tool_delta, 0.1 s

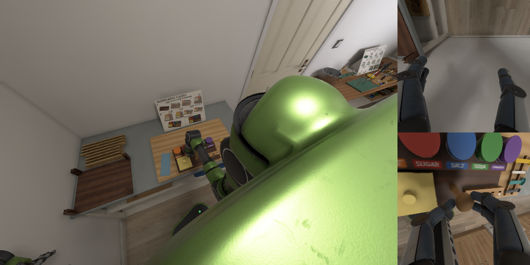R -19 897 435, 31 94 16, 82 -35 45, 26, tips 0 -23 145, 12 20 146, -12 21 146. L -639 787 -178, -14 99 2, 25 6 -97, 126, tips 0 75 145, 12 -74 147, -12 -74 147. Base. Head -45 55. Camera 1030, 0 82 57, 100 0 0

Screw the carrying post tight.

R502501500501475570485t500511496i500492497m500492497 L500500500 B500500500
